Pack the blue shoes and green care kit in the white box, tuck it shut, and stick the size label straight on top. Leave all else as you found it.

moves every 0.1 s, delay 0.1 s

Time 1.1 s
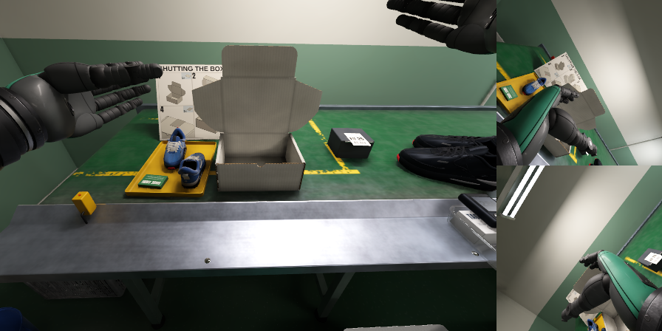C536 R540491324420488558559490580096t515488623i521606624m504606625r487607622l472604602e598578266 L464515324583489555553485417096t515512623i521394624m504394625r487393622l472396602e405592249 E495521

hold
R500496499e495499502 L500496499e523508506
R500489497501500500500e488496503 L500488498501500500500e539508507
R501480496e482490502 L501480498e535495502
R501474497e480484502 L501475497e525483498
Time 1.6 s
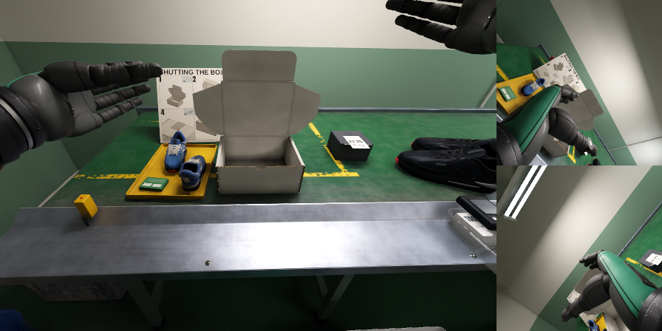C535 R540491324420487558559489580096t515488623i521606624m504606625r487607622l472604602e596580268 L464515324583489555553486416096t515512623i521394624m504394625r487393622l472396602e413597252 E495521

R499471498e480479503 L500471497e521477500
R499476500e484481499 L499475499e516478497
R500479501e486483496 L500479501e513480494
R500481501e487484495 L500482502e513481493
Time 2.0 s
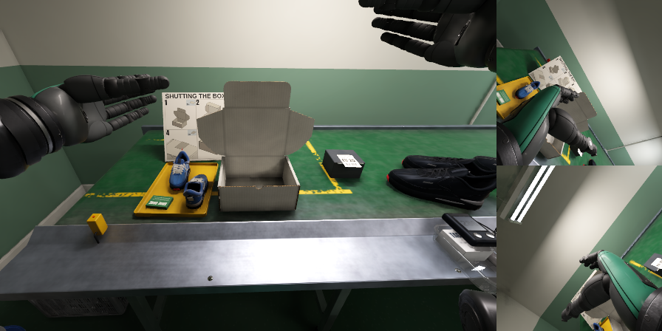C532 R540492330420487558559489580096t515488623i521606624m504606625r487607622l472604602e587584275 L463516330583489555553486416096t515512623i521394624m504394625r487393622l472396602e422600258 E495521

R500481501e487484495 L500481501e513481493
R500481501e485484495 L500482501e513481493
R500483502e483486495 L500483501e515482492
R500489502e483490492 L500489502e516485489
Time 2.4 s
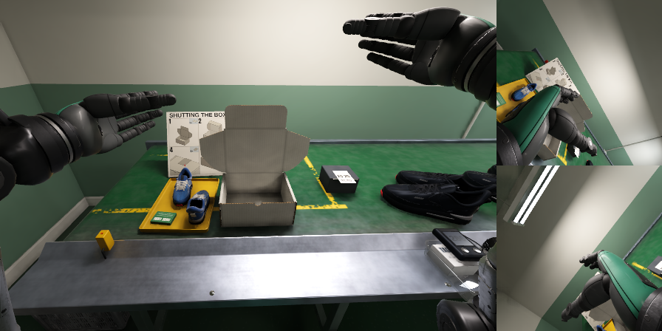C529 R539495336419487558559489580096t515488623i521606624m504606625r487607622l472604602e579588279 L463519336583489555553486416096t515512623i521394624m504394625r487393622l472396602e429602260 E495521

R500497502499500500500e485497494 L500497502499500500500e514493492
Re491501499
hold
hold
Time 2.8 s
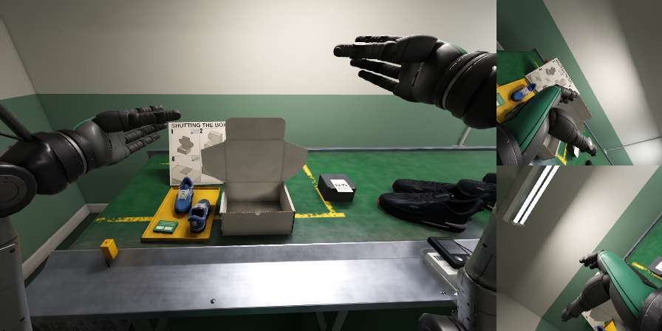C528 R539498338419488558559490580096t515488623i521606624m504606625r487607622l472604602e575591279 L463523338583489555553485416096t515512623i521394624m504394625r487393622l472396602e432604259 E495521

R500498500
E501502
E508517
E519539
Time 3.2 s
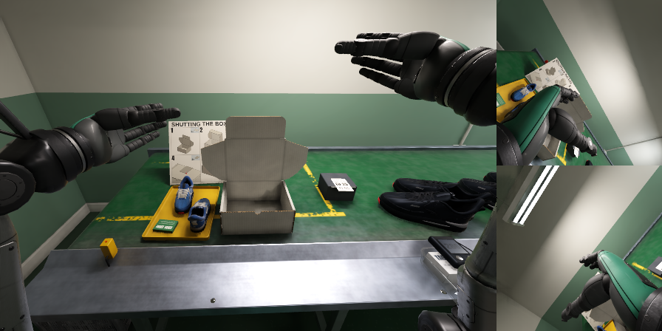C529 R540498338420488558559490580096t515488623i521606624m504606625r487607622l472604602e575591279 L463522338583489554553485416096t515512623i521394624m504394625r487393622l472396602e432604260 E496522

E527555
E525552
hold
hold
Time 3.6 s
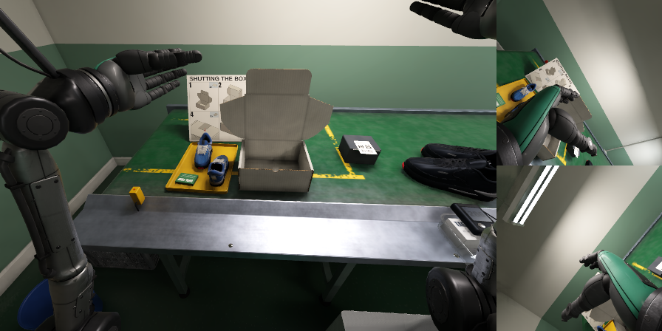C540 R550493334426488566567490574096t515488623i521606624m504606625r487607622l472604602e580586272 L474517342588489546545485412096t515512623i521394624m504394625r487393622l472396602e436599267 E501533

hold
hold
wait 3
B501500500
B506498499
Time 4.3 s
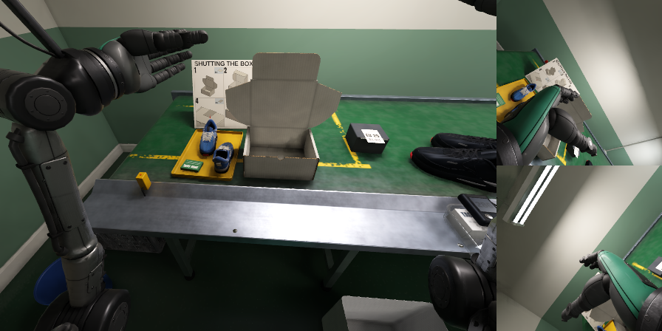C542 R552492334427488567568490573096t515488623i521606624m504606625r487607622l472604602e581585271 L476517342589489545543485411096t515512623i521394624m504394625r487393622l472396602e436599268 E502535

B513496498
B520493497
B526491497
B531490496
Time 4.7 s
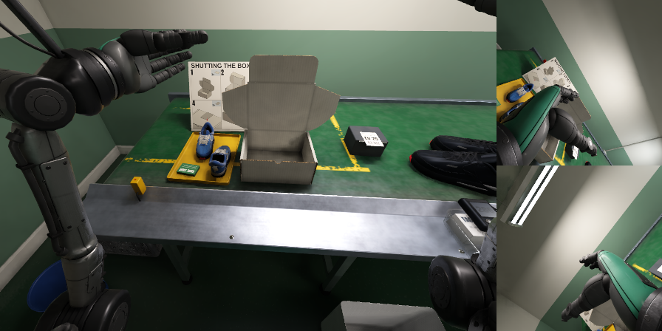C542 R552492334427488567568490573096t515488623i521606624m504606625r487607622l472604602e580585270 L476516342589489545543486411096t515512623i521394624m504394625r487393622l472396602e436599267 E502535

B535489495
B538487495
B539487495
B539487495
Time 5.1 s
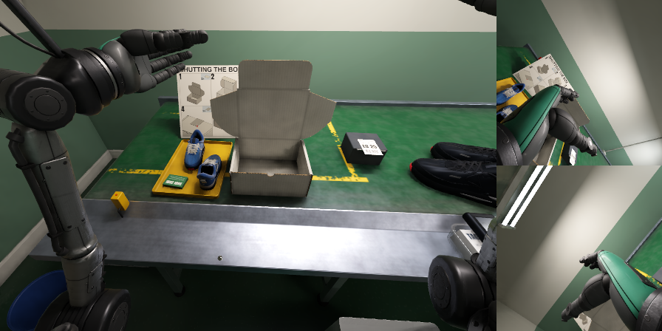C542 R552492334427488567568490573096t515488623i521606624m504606625r487607622l472604602e580585269 L476517342589489545543485411096t515512623i521394624m504394625r487393622l472396602e436599266 E502535

B538487495
B535488495
B531490496
B526492497
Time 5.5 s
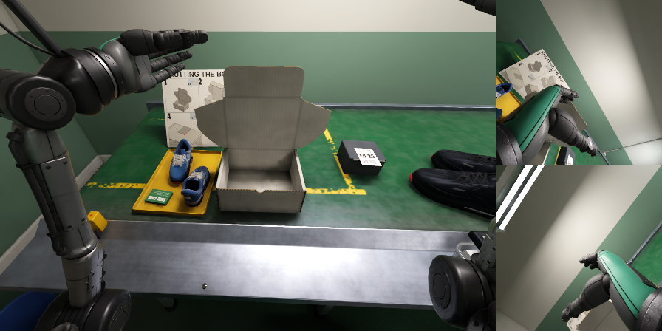C542 R552493334427488567568490573096t515488623i521606624m504606625r487607622l472604602e580585269 L476517342589489545543485411096t515512623i521394624m504394625r487393622l472396602e435599266 E502535

B520494497
B513496498
B506498499
hold
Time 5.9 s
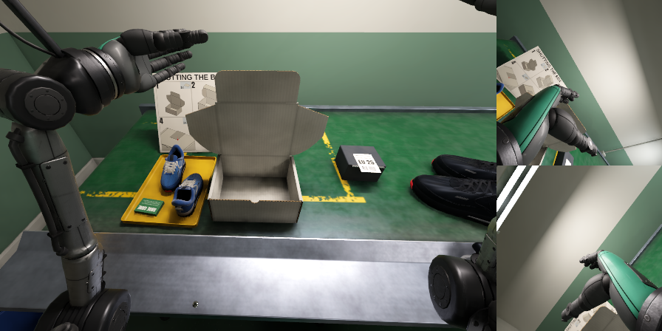C542 R552493334427488567568490573096t515488623i521606624m504606625r487607622l472604602e580585270 L476517342589489545543485411096t515512623i521394624m504394625r487393622l472396602e436599267 E502535

hold
hold
hold
hold
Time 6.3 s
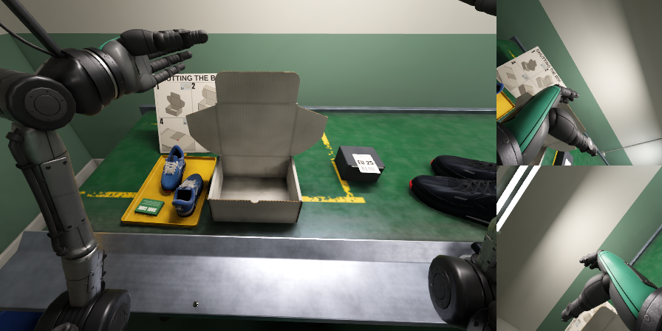C542 R552492334427488567568490573096t515488623i521606624m504606625r487607622l472604602e581585271 L476517342589489545543486411096t515512623i521394624m504394625r487393622l472396602e436599268 E502535

hold
hold
L496512507495496504500r500501500l500501500e482496501
L493525516490491509500t500495501i500502501m500501500r500503500l500502501e474494503
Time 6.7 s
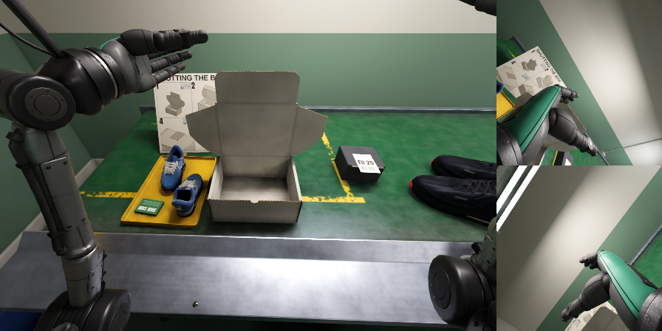C542 R552492334427488567568490573096t515488623i521606624m504606625r487607622l472604602e581585271 L476517343589490545544485411096t515512623i521394624m504394625r487393622l472396602e436599268 E502535

L491530519487489511500t500498501m500502500r500502500l500501501e482493505
L491530517487489511500t500493502i500505501m500504500r500503500l500501501e491494505
L492531512487489511500t499500500i500502501e493496503
L493533507487489511500t500499500i500502500r500503500e494497502
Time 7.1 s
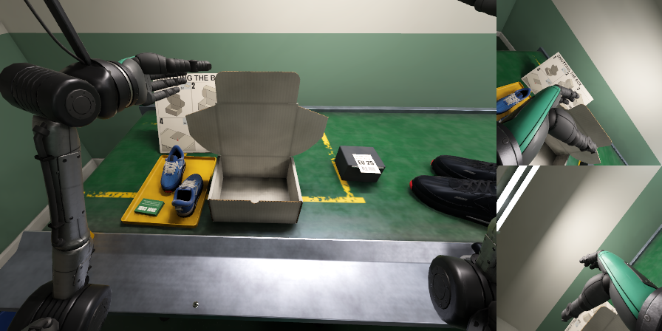C542 R552493334427488567568490573096t515488623i521606624m504606625r487607622l472604602e581585271 L471533351578516560562477425094t515507625i521399625m504397625r488397622l472398603e428596270 E502535

L493533503487489511500m500502500l500501501e494498501
L492534501487489511500t500499500i500502500m500503500r500502500l500502501e495499500
L491535497487489511500t500495501i500502501m500502500e495500499
L491535494487489511500t500498500i500502500m500502500r500502500l500499500e494501498
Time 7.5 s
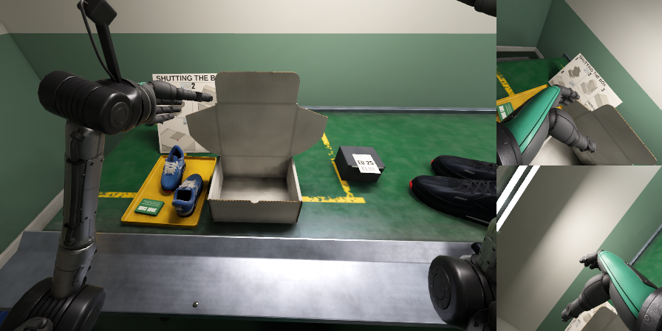C542 R552493334427488567568490573096t515488623i521606624m504606625r487607622l472604602e581585271 L468547352565537566575476439092t515507624i521400625m504400625r488399622l472399604e426596270 E502535

L491535491488489511500t500496501i500502500l500501501e495501497
L490535490487489511500t500493501i500504500m500502500r500502500l500502501e495501496
L490536490487489510500t500499500i500499500m500501500e496500497
L490535491487489510500t500496500i500501500m500502500r500502500l500502501
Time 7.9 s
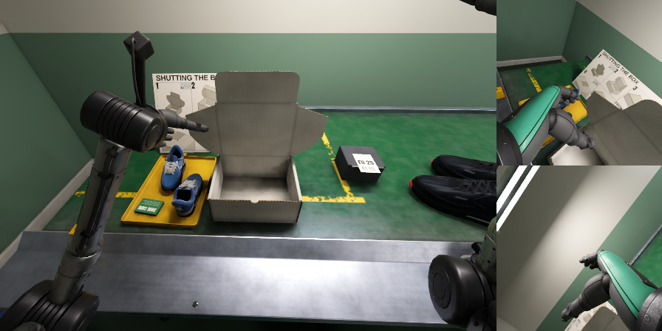C542 R552492334427488567568490573096t515488623i521606624m504606625r487607622l472604602e581585271 L463563349547558567588479457084t515501625i521403626m504401625r488401622l472401605e424596268 E502535

L490534492488490510500t500503499l500499500
L491530495489491510500t500499500i500502500l500501500e521511493
L491530497488490510500t500503499i500500499e544519486
L492533498487489511500i500499500e549517484
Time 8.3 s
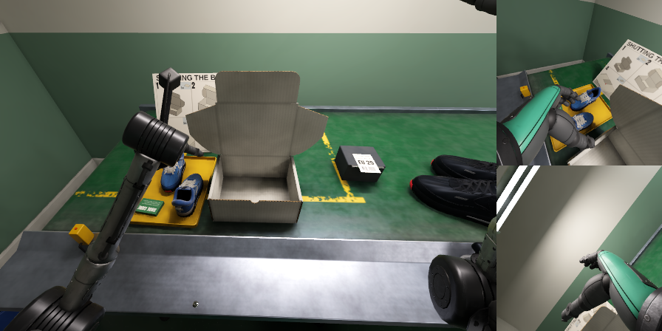C542 R552492334427488567568490573096t515488623i521606624m504606625r487607622l472604602e581585271 L458578346527575561595487473083t515501625i521404626m504403625r488402621l472403606e426598266 E502535

L492534499487489511500e539510487
L491535501487489511500e530506492
L493525502491492508500e519503496
L498511501
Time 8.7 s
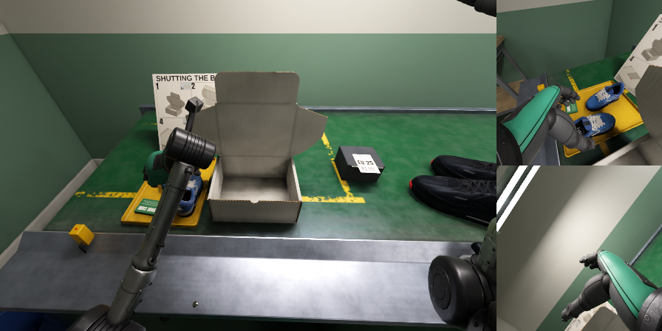C542 R552493334427488567568490573096t515488623i521606624m504606625r487607622l472604602e580585271 L453593345506588548600498490085t515503624i521403626m504403625r488403622l473406607e443603260 E502535

hold
hold
L498520502500502500500t500498500m500501500r500501500l499498499
L497540504500504500500t500495500i500504500m500505500r500505500l499501500
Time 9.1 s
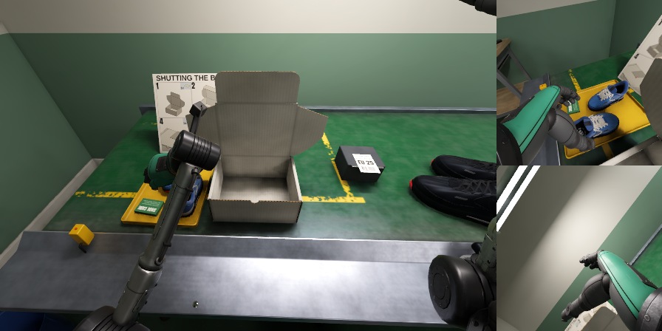C542 R552492334427488567568490573096t515488623i521606624m504606625r487607622l472604602e580585271 L453595346504588547600500491085t515503624i521403626m504403625r488403622l473406607e445604260 E502535

L497545505t500494500l499502501
L499539506500501500500t500494500i500506500m500507500r500507500l500503501
L500531506t500494500i500509500m500505500r500505500l500504501
L501522504t500494500i500509500m500505500r500505500
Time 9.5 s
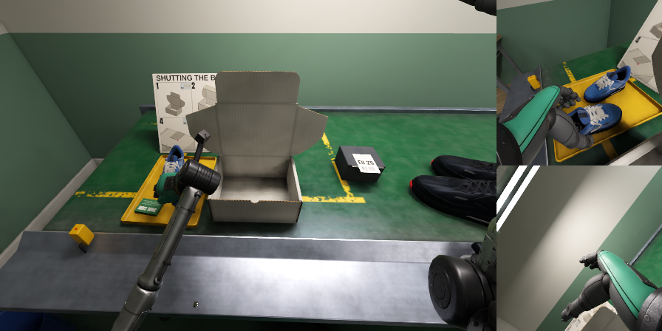C542 R552492334427488567568490573096t515488623i521606624m504606625r487607622l472604602e581585271 L452613348506588546599500488073t515497624i521408626m504409625r488409621l473410609e443607252 E502535

L500511502t500495500i500503500m500505500r500505500
Lt500498500i500499500m500501500
Lt500493500i500502500m500502500
Lt500499500i500501499m500502500
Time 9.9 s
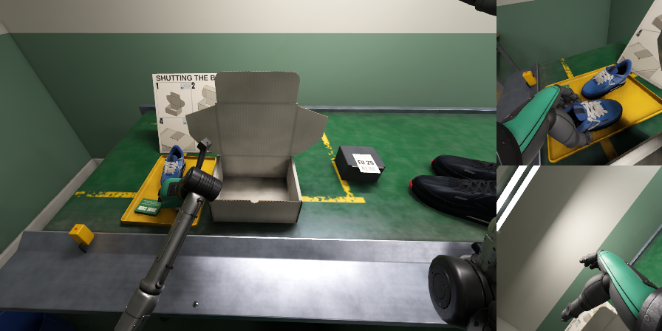C542 R552492334427488567568490573096t515488623i521606624m504606625r487607622l472604602e581585271 L452617349506588547599500488063t515491624i521413626m504414625r488415621l473413610e443607251 E502535

Lt500496500m500502500r500504500l500503500
L500499500500501500500i500501500m500502500r500502500l500501500
L500498500t500493500i500507500m500507500r500507500l500506500e496500502
L500498500t500489500i500513500m500512500r500511500l500510500
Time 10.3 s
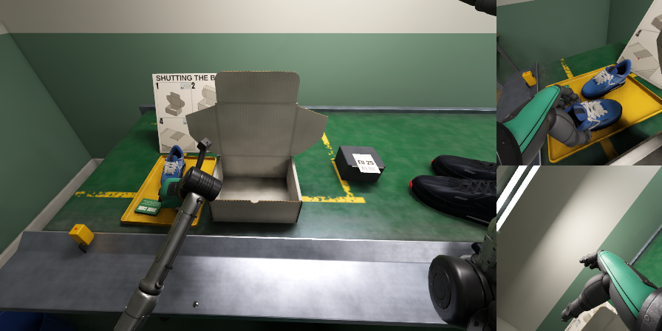C542 R552492334427488567568490573096t515488623i521606624m504606625r487607622l472604602e580585271 L452617349506588546599500487057t515487624i521416625m504416625r488417621l473415610e443607251 E502535

L500498500t500489500i500512500m500512500r500512500
L501498500t500497500i500502500m500499500r500503500l500503499
L501494501t501485497i500504499m500499499
L502475501501504501500t502474494i500508498m500501498r500497500
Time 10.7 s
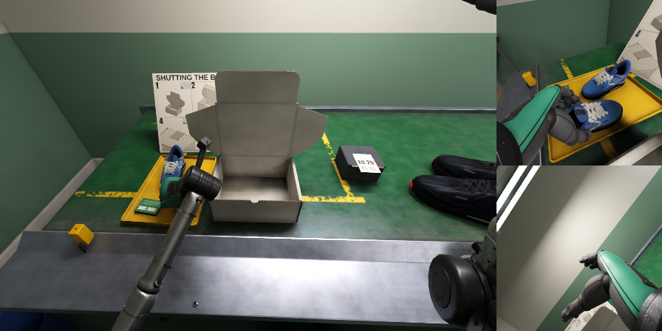C542 R552492334427488567568490573096t515488623i521606624m504606625r487607622l472604602e581585271 L452616349506588546599500487049t515486625i521422626m504422626r488425622l473424609e442607251 E502535

L502454501501508502500t502474494i500512498m500505498r500503499
L503446500501510502500t501475494i500517497m500509498l500501500e495492518
L504448501502510501500m500510498l500502500e495491520
L506456501502512501500
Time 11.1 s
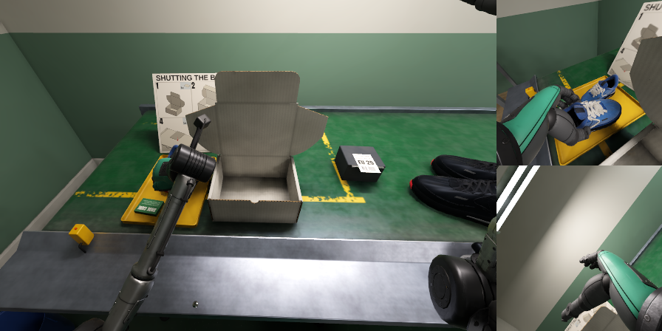C542 R552492334427488567568490573096t515488623i521606624m504606625r487607622l472604602e581585271 L454595350510587547597503474046t516482624i521420625m504421625r487424621l473424609e441604258 E502535

L509467501502514502500i499516498
L512479502503516503500
L514489502503517503500e489500499
L515495502503519502500e478498499
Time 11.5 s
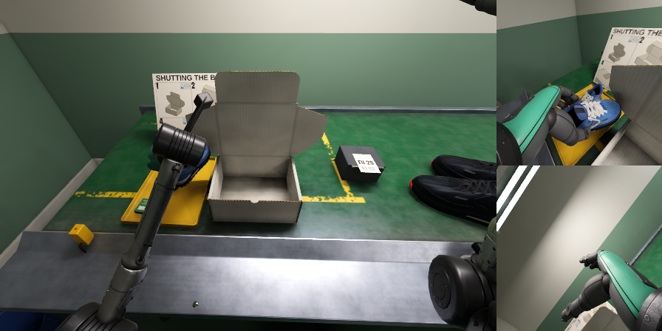C542 R552492334427488567568490573096t515488623i521606624m504606625r487607622l472604602e580585271 L458585350517586548589507456046t516482624i521421625m504421625r487424621l473425609e439603261 E502535

L515497502503519502500e475498498
L515497503503519502500e481499497
L516498503503520503500
L516498502503520503500
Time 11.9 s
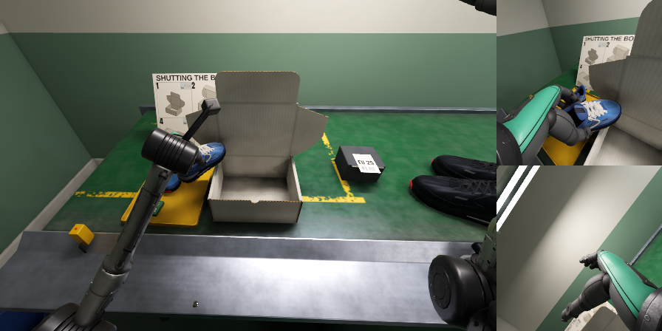C542 R552492334427488567568490573096t515488623i521606624m504606625r487607622l472604602e581585271 L465584351527585545573513433046t516482624i520421625m504421625r487424621l473425609e431602261 E502535

L517497502503519502500
L518497503504519502500
L520498504504519502500
L522499504503519503500
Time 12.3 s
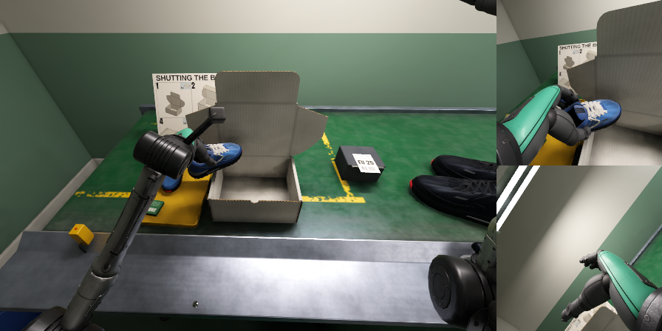C542 R552492334427488567568490573096t515488623i521606624m504606625r487607622l472604602e581585271 L474583352536584539547520414046t516482624i520421625m504421625r487424621l473425609e426602260 E502535

L524498504503519502500t500475494m501508499
L526499505503519502500
L528500505503519502500
L529500505504519503500
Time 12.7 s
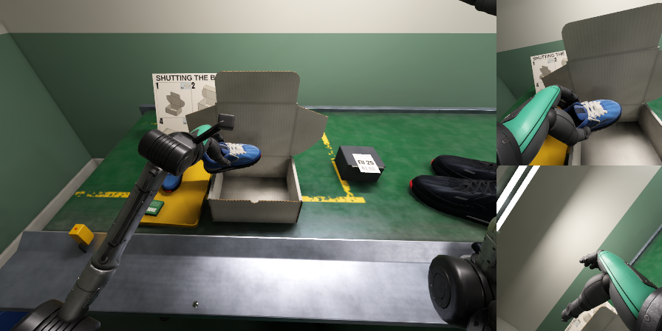C542 R552492334427488567568490573096t515488623i521606624m504606625r487607622l472604602e581585271 L486583354543585532520525405046t515482624i521421625m504421625r487424621l473425609e425600263 E502535

L529499505504519503500
L529499505503520502500
L527500505503518502500
L517500504502511501500
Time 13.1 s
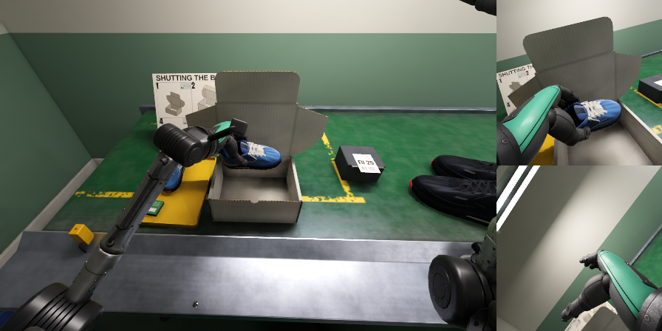C542 R552492334427488567568490573096t515488623i521606624m504606625r487607622l472604602e581585271 L497583356547585524495530405046t515482624i521421625m504421625r487424621l473425609e425597267 E502535

hold
hold
L500499499
L500502500
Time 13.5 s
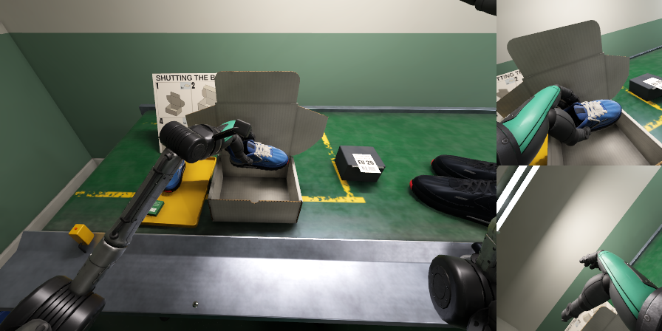C542 R552492334427488567568490573096t515488623i521606624m504606625r487607622l472604602e581585271 L500583356548585522488531406046t515482624i521421625m504421625r487424621l473425609e425596269 E502535

L500515503
L499530505
L499537506
L499537506
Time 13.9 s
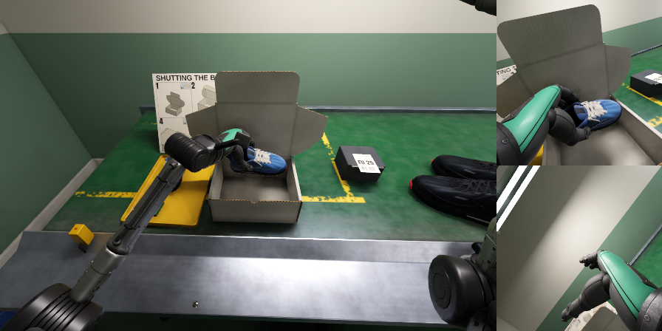C542 R552492334427488567568490573096t515488623i521606624m504606625r487607622l472604602e580585271 L500591358548585522489531406046t515482624i521421625m504421625r487424621l473425609e425598266 E502535

L499537506
L499536506
L500530505
L500524504500500500500t499475494m500508498
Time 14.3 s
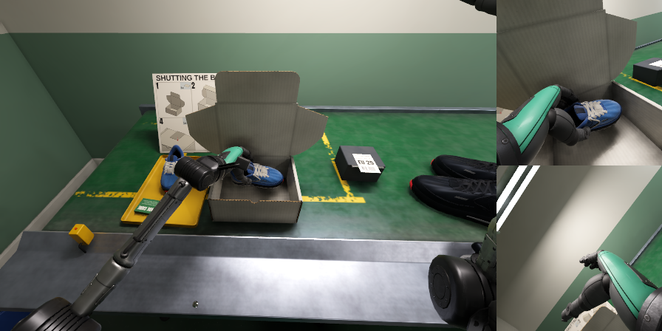C542 R552492334427488567568490573096t515488623i521606624m504606625r487607622l472604602e581585271 L500607361548585522489531405046t515482624i521421625m504421625r487424621l473425609e425600262 E502535

L500519503e498500499
L501516502
L500509501
hold
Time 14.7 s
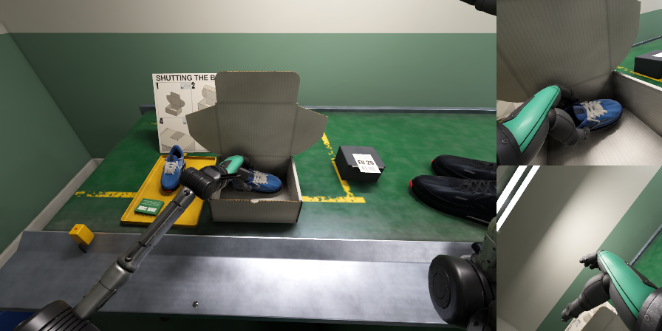C542 R552492334427488567568490573096t515488623i521606624m504606625r487607622l472604602e581585271 L500615362548585522489531406046t514482624i521421625m504421625r487424622l473425609e425601261 E502535

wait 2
L501504499t500481496i500512498m500506498r501503500
L501504499500500501500t500493499i500504500m500502500r500501500
L501503498t500501500i500499500m500499500r500499500l500499500
L501501498t500502500i500499500m500499500l500498500
